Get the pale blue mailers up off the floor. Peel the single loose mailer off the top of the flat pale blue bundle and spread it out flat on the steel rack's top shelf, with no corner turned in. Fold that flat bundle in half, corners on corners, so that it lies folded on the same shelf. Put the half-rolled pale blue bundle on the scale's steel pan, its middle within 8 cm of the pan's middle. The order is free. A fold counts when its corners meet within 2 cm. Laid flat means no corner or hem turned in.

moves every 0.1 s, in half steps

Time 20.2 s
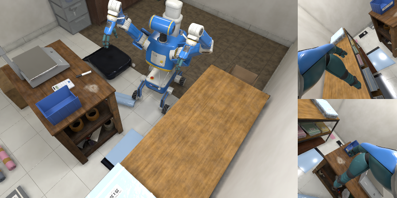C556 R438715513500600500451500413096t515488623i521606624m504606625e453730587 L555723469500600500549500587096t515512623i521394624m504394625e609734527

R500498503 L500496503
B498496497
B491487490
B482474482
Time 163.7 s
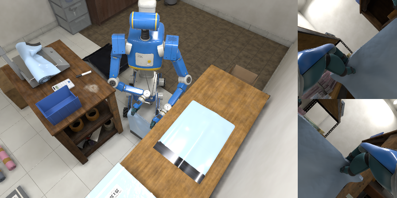C556 R469878462458575448453433442007t515527625i522550626m508550626e423835522 L510877428458574448547567558008t518474626i522452625m507451626e587836532

R501486501 L500484503
R500478503e501486499 L500476503e504482496
R500470503e501474499 L500468503e500474497
R500460503e503464500 L500460503e499464499
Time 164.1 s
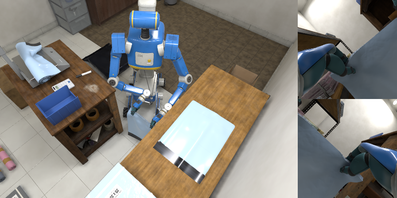C556 R468874461458574448453433442007t515527625i522550626m508550626e423833522 L510874428458574448547567558008t518474626i522452625m507451626e588833532

R501454504e501460499 L498452504e500460500
R500444503e499454499 L500444503e504452496
R500436503e497452497 L500434503e510444493
R500436503e497452497 L500434503e512444492
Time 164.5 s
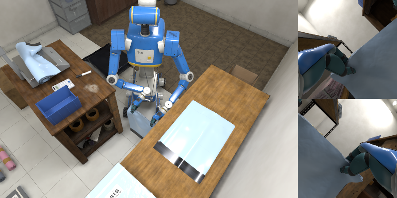C556 R469864461458575448453433442007t515527625i522550626m508549626e423824522 L510864428458574448547567558008t518474626i522452625m507451626e588824531

R500442503e500454497 L498442504e506450495
R500448503e500454497 L500448503e501454499
R500448503e501454499 L500448503e501454499
R500446503e501454499 L500446503e501452499
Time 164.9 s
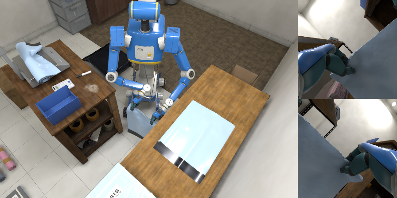C556 R469855461458575448453433442007t515527625i522550626m508549626e423815522 L510855428458574448547567558008t518474626i522452625m507451626e589815531

R500446503e500454500 L498444504e503452497
R500448503e500454500 L498446504e501452499
R500448503e500454500 L500446503e503452497
R500446503e501454499 L500446503e501452499
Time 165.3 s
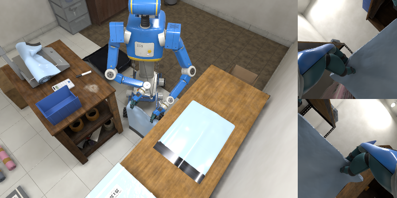C556 R469846461458575448453433442007t515527625i522550626m508549626e423806522 L510846428458574448547567558008t518474626i522452625m507451626e589806530

R501448504e501454499 L500448503e500454500
R501448504e501454499 L500446506e501454499
R500448503e501454499 L500446506e501454499
R500448503e500454500 L498448504e500454500
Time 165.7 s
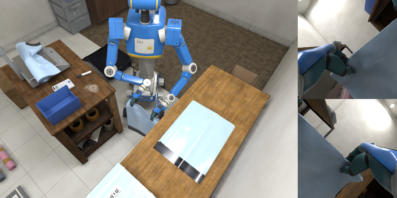C556 R469837461458575448453433442007t515527625i522550626m508549626e423797522 L510837428458574448547567558008t518474626i522452625m507451626e590796531

R498448504e500454500 L498448504e499454499
R498444504e500452497 L500444503e501452499
R500444503e500452497 L500442503e503452497
R500448503e501454499 L500446503e501454499
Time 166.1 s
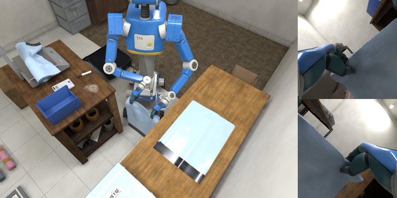C556 R469828461458575448453433442007t515527625i522550626m508549626e423788522 L510827428458574448547567558008t518474626i522452625m507451626e590787530

R501450504e503456500 L498448504e499456499
R500448506e500454500 L498446504e501454499
R500448506e501454499 L500446506e501454499
R498448504e500454497 L500446506e501454499
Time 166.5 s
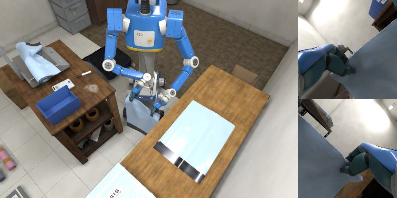C556 R469819461458575448453433442007t515527625i522550626m508549626e423779522 L510819428458574448547567558008t518474626i522452625m507451626e590778530

R500448503e501454499 L501448504e500456500
R500446503e501454499 L500446503e500454497
R500448503e501454499 L498448504e499454499
R500450506e501454499 L498450504e499456499
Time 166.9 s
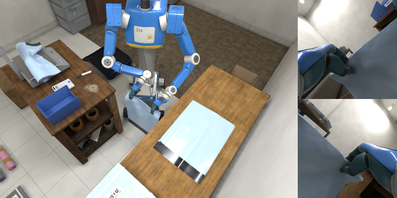C556 R469810461458575448453433442007t515527625i522550626m508549626e423770522 L510810428458574448547567558008t518474626i522452625m507451626e589770531

R500456506e503456500 L498454504e494458503
R501464504e504462502 L498462504e491466503
R500474503e504476502 L500472506e487484507
Le491496505
